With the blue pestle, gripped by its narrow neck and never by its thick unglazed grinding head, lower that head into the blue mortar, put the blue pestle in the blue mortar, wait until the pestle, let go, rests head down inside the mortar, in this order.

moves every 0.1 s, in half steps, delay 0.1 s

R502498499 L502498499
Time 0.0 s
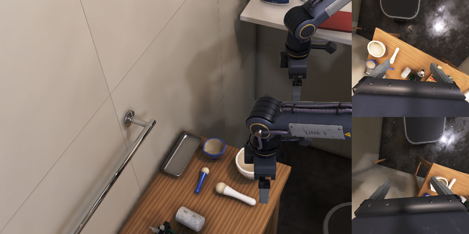C549 R557756496500600500490500400110e622657516 L524745409500600500490500400110e591661377

B505500500
B517500500
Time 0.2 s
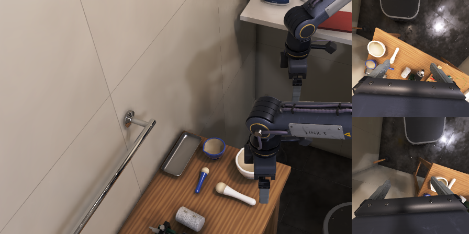C549 R557756496500600500490500400110e622657516 L524745409500600500490500400110e591661377

B529500500
B532500500
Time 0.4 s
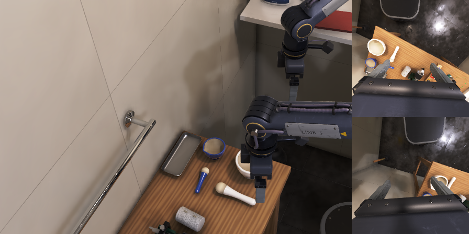C549 R551756497500600500490500400110e615657517 L518745409500600500490500400110e585661377

B523500500
hold
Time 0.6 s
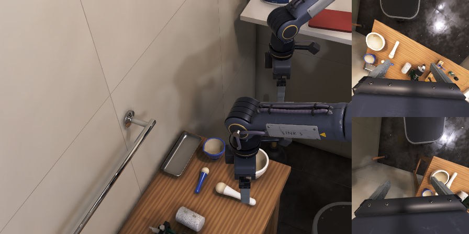C549 R544757497501600500490500400110e609657517 L510746410501600500490500400110e579661378

hold
hold
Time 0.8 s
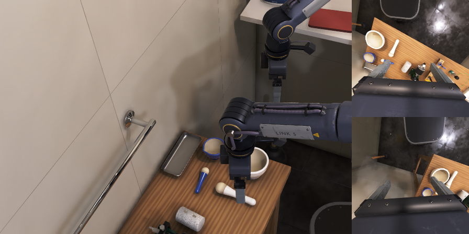C549 R545756497500600500490500400110e610657517 L512744410500600500490500400110e580661377

L498502501
hold
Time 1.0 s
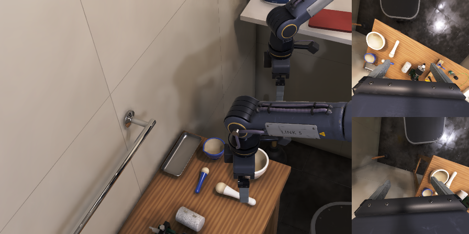C549 R545756497500600500490500400110e609657517 L512745410500600500490500400110e579661378

hold
hold
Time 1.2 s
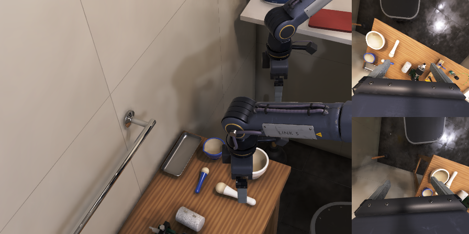C549 R545756497500600500490500400110e609657517 L512745410500600500490500400110e579661378

hold
hold
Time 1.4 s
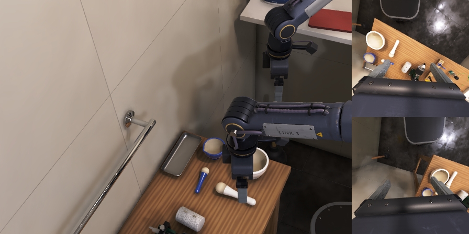C549 R545756497500600500490500400110e609657517 L512745410500600500490500400110e579661378

R487500487500492500500
R468504473500482500492
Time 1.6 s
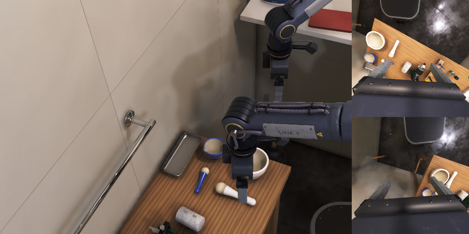C549 R544756496500600500492500400110e608657517 L512745410500600500490500400110e579661378

R449506457502474499500
R435508447502468499480
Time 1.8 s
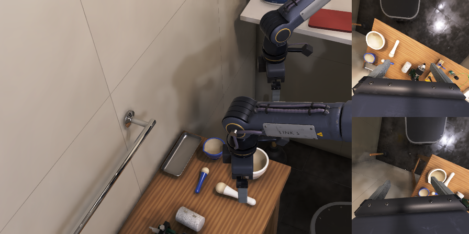C549 R539757492501600500502500400110e602659516 L512745410500600500490500400110e579661378

R428512439502462499500
R428514439502460499477
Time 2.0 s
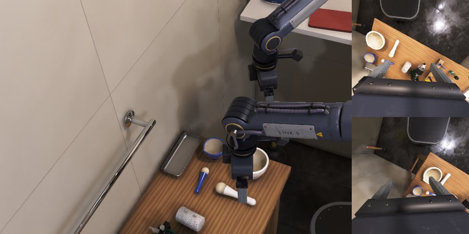C549 R531758486501600501516501401090e593662513 L512745410500600500490500400110e579661378

R428516439500462500500
R428518439500462500486
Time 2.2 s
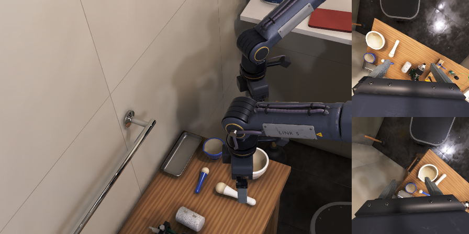C549 R522760479502600502530501405078e584666510 L512745410500600500490500400110e579661378

R430520443502462499500
R428522439500462500488
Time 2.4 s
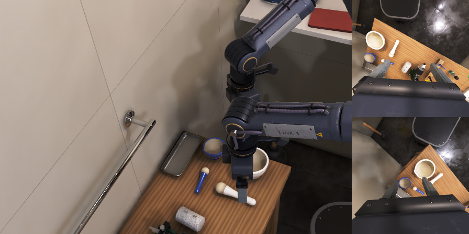C549 R515762473502600503543501410064e576671506 L512745410500600500490500400110e579661378

R427526442500462500500
R430528443502462499491
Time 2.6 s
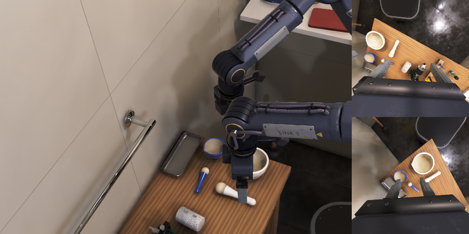C549 R506765466503600503556501417052e568677501 L512745410500600500490500400110e579661378

R434532445502462499500
R434538445500462500500
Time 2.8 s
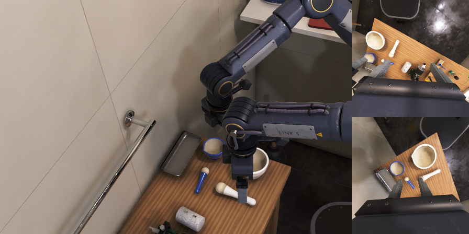C549 R499769460503600504567501426043e561684495 L512745410500600500490500400110e579661378

R436544448500462500500
R438552452500462500500
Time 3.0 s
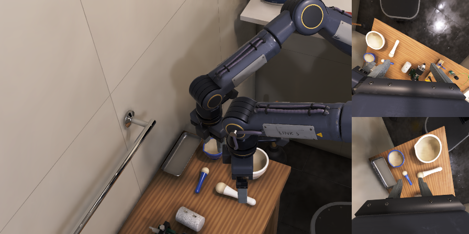C549 R492773454503600504577500436043e556693489 L512745410500600500490500400110e579661378

R447564458500462500500
R459568469500466500500
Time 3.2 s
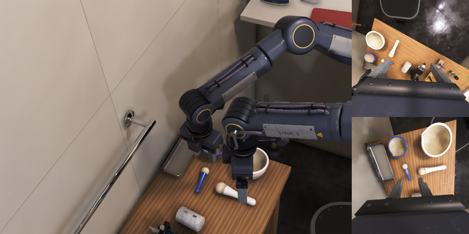C549 R486780450503600505585500448043e551703483 L512745410500600500490500400110e579661378

R475556483501474502500
R488538493501482502500
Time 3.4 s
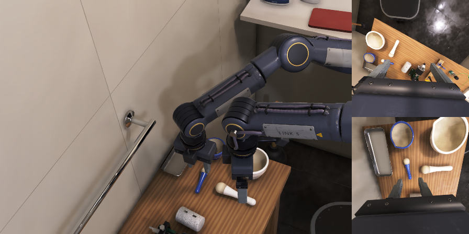C549 R482787447503600506590500457043e549710479 L512745410500600500490500400110e579661378

R497522499501490502500
R501512502500494500500
